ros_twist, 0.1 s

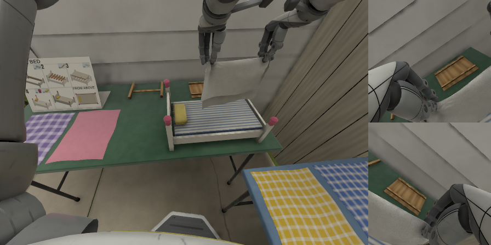R 629 -223 379, 4 -3 -100, 98 19 3, 0, tips 18 46 132, 22 61 135, 7 59 136, -11 54 131. L 589 -38 380, 5 -6 -100, -98 -19 -4, 0, tips 19 -52 131, 26 -61 137, 4 -54 135, -12 -51 131. Base. Head 6 48. Camera 134 7 568, 66 7 -75, 11 -99 0

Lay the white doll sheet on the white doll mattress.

right_twist: {linear: {x: -0.018, y: -0.003, z: -0.028}, angular: {x: 0.00, y: 0.00, z: 0.00}}
right_gripper: {position: 0.000}
right_thumb: {thumb_x: 0.000, thumb_y: 0.000, thumb_z: 0.000}
right_index: {index_x: 0.000, index_y: 0.000, index_z: 0.000}
right_middle: {middle_x: 0.000, middle_y: 0.000, middle_z: 0.000}
right_ring: {ring_x: 0.000, ring_y: 0.000, ring_z: 0.000}
left_twist: {linear: {x: -0.017, y: -0.003, z: -0.031}, angular: {x: 0.00, y: 0.00, z: 0.00}}
left_gripper: {position: 0.000}
left_thumb: {thumb_x: 0.000, thumb_y: 0.000, thumb_z: 0.000}
left_index: {index_x: 0.000, index_y: 0.000, index_z: 0.000}
left_middle: {middle_x: 0.000, middle_y: 0.000, middle_z: 0.000}
left_ring: {ring_x: 0.000, ring_y: 0.000, ring_z: 0.000}
cmd_vel: {linear: {x: 0.000, y: 0.000}, angular: {z: 0.00}}
head: {pan: 0.00, tilt: 0.00}
